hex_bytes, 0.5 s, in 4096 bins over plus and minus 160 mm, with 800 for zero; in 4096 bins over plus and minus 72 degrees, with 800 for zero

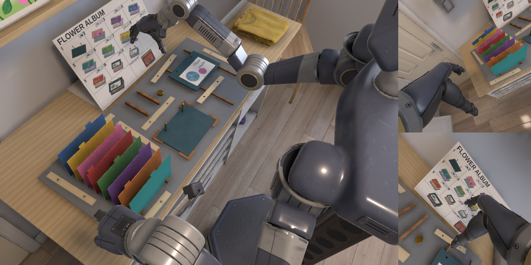R -131 732 865, -6 99 11, -94 -9 33, 96, tips 15 -12 123, 23 106 124, 6 106 125, -10 40 66, -21 39 60. L -92 624 167, 0 100 0, 85 0 -53, 96, tips 15 12 123, 23 -106 124, 6 -106 125, -10 -40 67, -21 -39 60. Base. Camera 941, 6 83 56, 100 -7 0

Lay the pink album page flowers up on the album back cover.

3C671CB3188386C890000800800800800800800800800800800800800800800800800800800800800800000800800800800800800800800800800800800800800800800800800
